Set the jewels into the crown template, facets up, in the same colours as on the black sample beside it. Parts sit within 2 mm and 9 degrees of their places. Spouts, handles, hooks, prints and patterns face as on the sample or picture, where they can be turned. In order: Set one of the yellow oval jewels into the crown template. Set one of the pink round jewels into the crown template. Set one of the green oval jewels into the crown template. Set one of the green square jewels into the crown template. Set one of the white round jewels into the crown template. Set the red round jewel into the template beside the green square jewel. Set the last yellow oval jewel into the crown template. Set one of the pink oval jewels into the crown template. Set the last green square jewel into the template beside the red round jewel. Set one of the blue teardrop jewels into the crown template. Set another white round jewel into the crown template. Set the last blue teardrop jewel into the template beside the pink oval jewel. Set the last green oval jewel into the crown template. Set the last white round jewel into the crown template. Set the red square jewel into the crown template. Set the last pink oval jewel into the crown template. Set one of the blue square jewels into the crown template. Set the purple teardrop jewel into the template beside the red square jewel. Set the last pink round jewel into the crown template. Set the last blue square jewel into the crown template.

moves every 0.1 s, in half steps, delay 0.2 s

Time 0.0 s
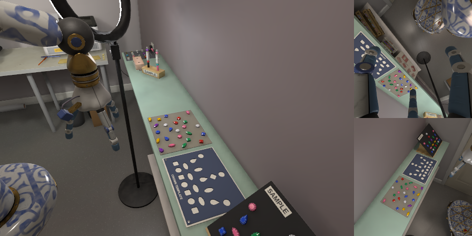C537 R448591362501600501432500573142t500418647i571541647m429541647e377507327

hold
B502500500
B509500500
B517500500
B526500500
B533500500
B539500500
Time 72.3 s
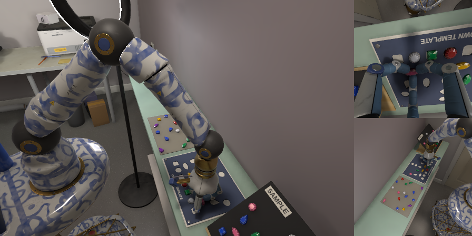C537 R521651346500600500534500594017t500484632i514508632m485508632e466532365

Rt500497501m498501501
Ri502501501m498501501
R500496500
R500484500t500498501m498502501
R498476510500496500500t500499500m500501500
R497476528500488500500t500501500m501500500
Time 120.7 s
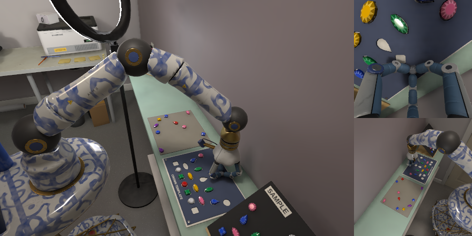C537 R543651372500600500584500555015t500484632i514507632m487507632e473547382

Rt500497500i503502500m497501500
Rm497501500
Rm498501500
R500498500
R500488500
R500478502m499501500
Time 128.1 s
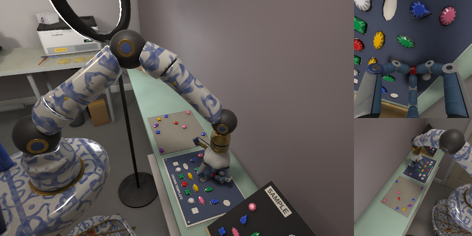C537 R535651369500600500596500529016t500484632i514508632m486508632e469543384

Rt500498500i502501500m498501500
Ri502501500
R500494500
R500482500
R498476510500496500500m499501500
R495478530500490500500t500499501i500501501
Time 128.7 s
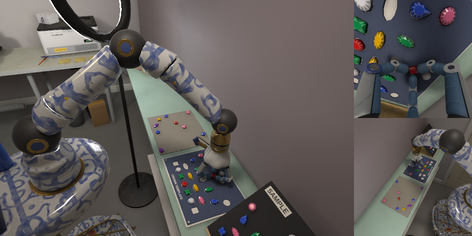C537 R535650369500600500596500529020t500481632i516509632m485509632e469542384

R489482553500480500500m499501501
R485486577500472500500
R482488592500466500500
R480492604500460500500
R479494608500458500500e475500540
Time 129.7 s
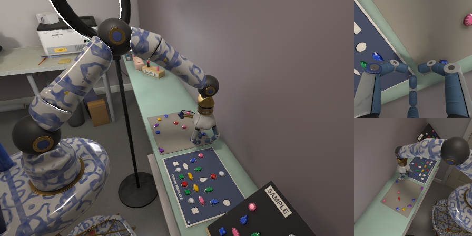C537 R526644414500600500563500578022t500481632i516510633m484510633e457540399

R479500610500458500500
R479502612502458500500
R479502610502458500500
R479504608500458500500
R480506604500462500500
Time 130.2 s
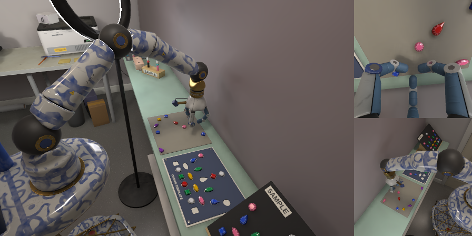C537 R520644443500600500529500596022t500481632i516510633m484510633e455546409

R482506594502464500500
R485506575502472500500
R489506553502480500500
R495504532502488500500
R498502514
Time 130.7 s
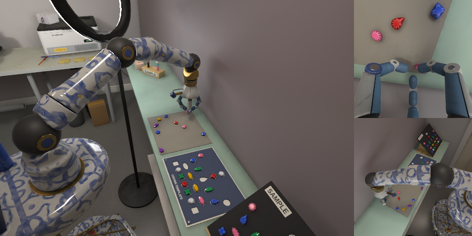C537 R515646465500600499500501600022t500481632i516510633m484510633e456558417

hold
hold
hold
R500508500
R500518498
R500522498
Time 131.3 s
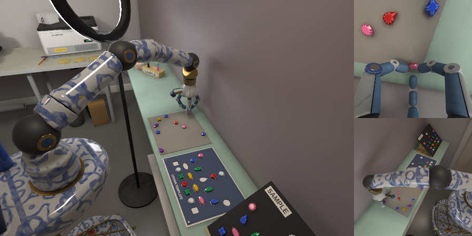C537 R515646467500600500498500600022t500481632i516510633m484510633e456559417

R500520500
R500514500
R500510500
hold
hold
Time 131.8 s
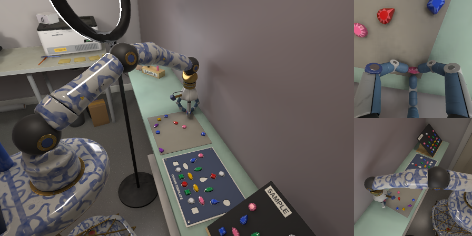C537 R515651467500600500498500600022t500481632i516510633m484510633e457561418

hold
Rt500505500i496497500m504497500
hold
Rt500505500i496497500m505497500
Rt500499500i499499499m501499499
Rt500501498i496498497m504498497
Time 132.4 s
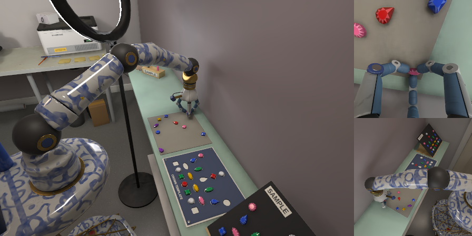C537 R515651467500600500498500600016t500484633i514508633m486508633e457561418

Rt500503497i495498496m505497496
hold
hold
R500494500
R500484500
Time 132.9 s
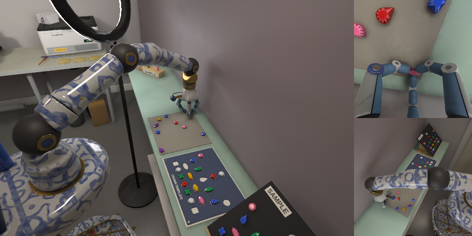C537 R515651467500600500498500600015t500484632i514507633m486508633e457561418

R500476490
R499474471500502500500
R497476447e483448483
R495482422500502500500e482438475
R494486406498504500500i494500498e484434463
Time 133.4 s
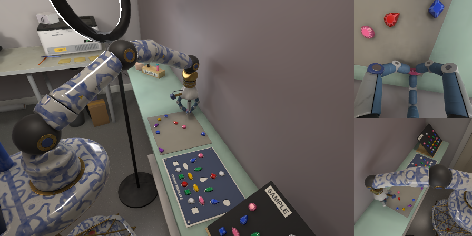C537 R515647463500600500499500600015t500484632i514507633m486508633e455554415

R494490395498504500500
R492492391500504500500
R491494389500504502500
R491496387498504502500
R493498389498504502500
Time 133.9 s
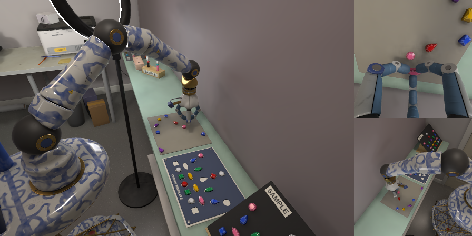C537 R513644437501600501502499600015t500485632i514507633m486508633e452537403

R492498391
R492498391500504500500
R493500389t500502499i494500496m505496496
R493502389498504502500
R494502395498504502500
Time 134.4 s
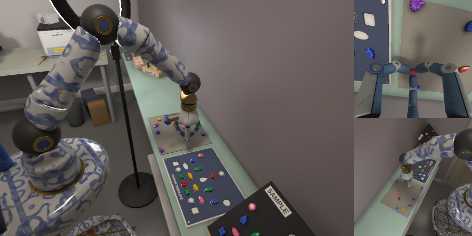C537 R511643408501600501505499600015t500485632i514507633m486508633e451528389

R494502406e501488468
R493502424
R497502449500502500500
R497502469
R498502487498502502500
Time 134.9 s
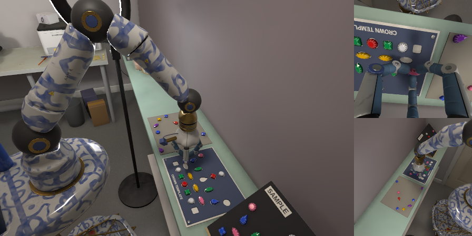C537 R510644383500600501507499600015t500484632i513507632m485507633e452524380

R500500498
hold
Ri496500498m507497496
R498506500500496500500
R498516500500492500500
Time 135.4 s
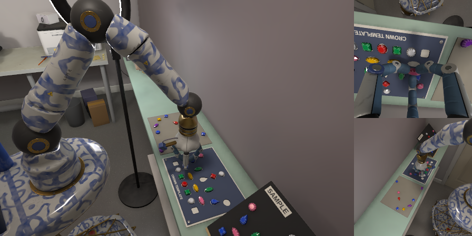C537 R510644380500600500508500600015t500484632i513507632m485507633e452525380

R498522500500490500500
R500522500500492500500
R500520500
R500516500
R500510500
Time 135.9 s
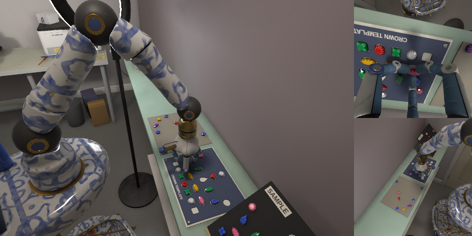C537 R510649380500600500502500600015t500485632i513507632m485508633e455527380

R500506500
R500504500
Ri495501498
hold
hold
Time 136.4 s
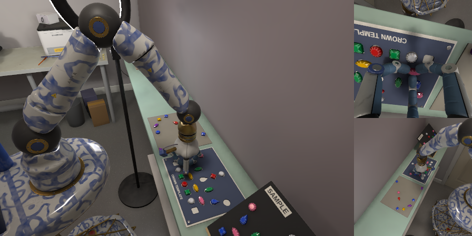C537 R510651380500600500502500600015t500484632i514507632m486507632e456527380

Rt500501500i497500499m503499498
Rt500499500i499500500m501500500
R500502500500498500500i501501500m499500500
Rt500498500i502501500m498501500
R500502500500500500500t500497500i503502500m497502500
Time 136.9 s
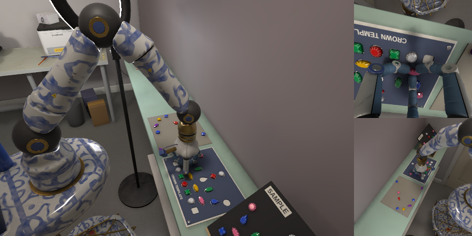C537 R510651380500600500502500600016t500484632i514507632m485507632e456527380

hold
hold
Ri502501501
R500494500t500498500i502501501m498501501
R498484500t500498501
R497476508500498500500t500500501m500501501
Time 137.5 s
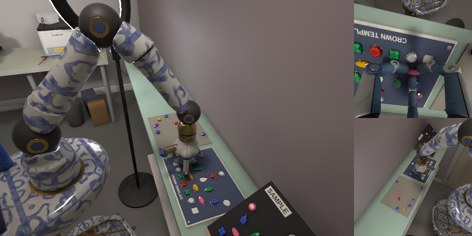C537 R510651380500600500502500600021t500481632i516508632m483509632e456527380

R494478525500496500500i500501500
R488482549500492500500
R482486570500490500500m501500500
R477488585500486500500
R476492595500484500500
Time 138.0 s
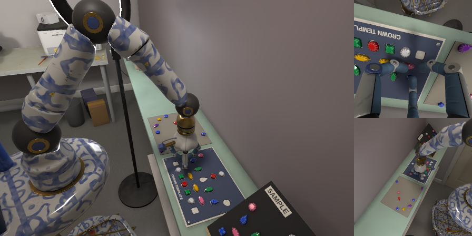C537 R508646388500600500497500600023t500481633i517510633m483510633e451525383

R475494599500484500500
R474496601500484500500
R474496601502484500500
R473498599502484500500e485512542
R473500601502484500500e484516546
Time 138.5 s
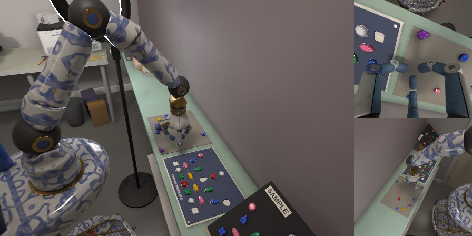C537 R501644413500600499483501599023t500481633i517510633m483510633e446526392

R475502601500484500500
R474502601500484500500
R475504599502484500500
R476504595502484500500
R477504587502486500500
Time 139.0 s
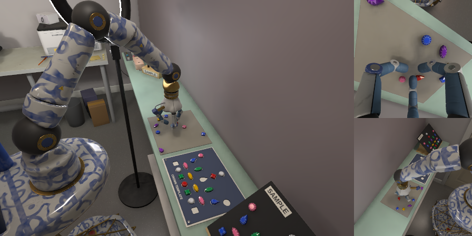C537 R494644440500600499469501595023t500481633i517510633m483510633e442532404

R482506570500488500500
R488506549500492500500
R493504529502496498500
hold
hold
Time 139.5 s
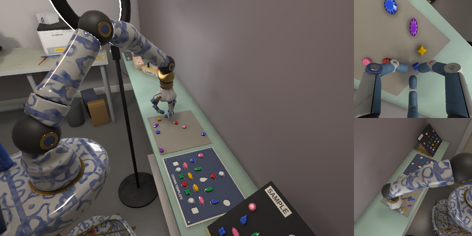C537 R488646459500600499459500591023t500481633i517510633m483510633e441537412

hold
R500500500
R500502500
R500510500
R500518498
R500522498
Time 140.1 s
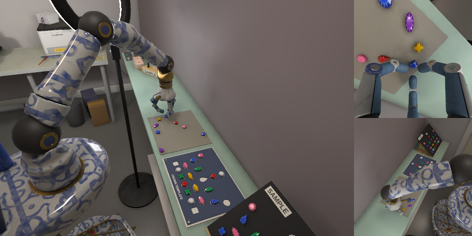C537 R488646460500600500459500591023t500481633i517510633m483510633e441538412

R500520500
R500516500
R500510500
hold
hold
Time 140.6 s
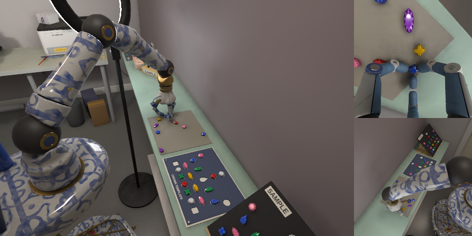C537 R488651460500600500459500591023t500481633i517510633m483510633e443540413

hold
Rt500505500i496498500m504497500
hold
Rt500505500i496498500m505497500
Rt500500499i499499499m502499499
Rt500502498i496498497m504498497
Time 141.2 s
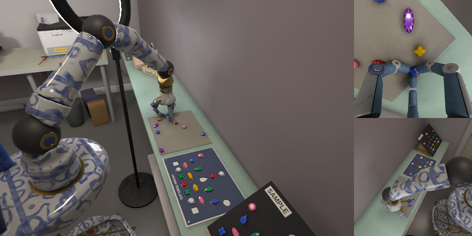C537 R488651460500600500459500591017t500484633i515509633m486508633e443540413

Rt500503497i495497496m505498496
Ri496498497m504498497
Rt500502499
R500498500
R500486500i496499498
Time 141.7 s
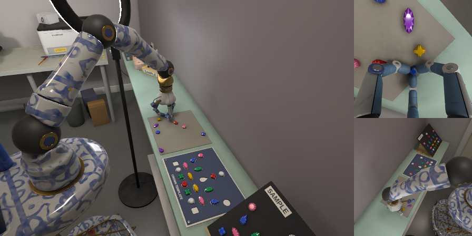C537 R488651460500600500459500591016t500485632i514508632m486508632e443540413

R502478488500498500500
R505474470500496500500
R509476447500492502500
R511480425500488502500
R514486407500484500500
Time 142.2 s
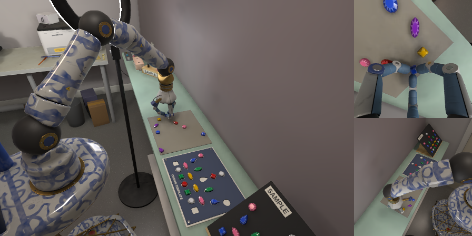C537 R489646454500600500456500590015t500485632i514508632m486507632e442535408

R516490395500484500500e503464450
R519492390498484502500
R519494390498482502500
R519496390500482500500
R517498387500482500500
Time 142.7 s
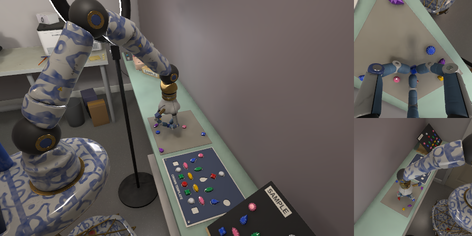C537 R494644427500600500443500582015t500485632i514508632m486507632e444526394

R517500387498482502500
R517502389498482502500
R516502395498484500500
R515502403500486500500
R513502423500488500500
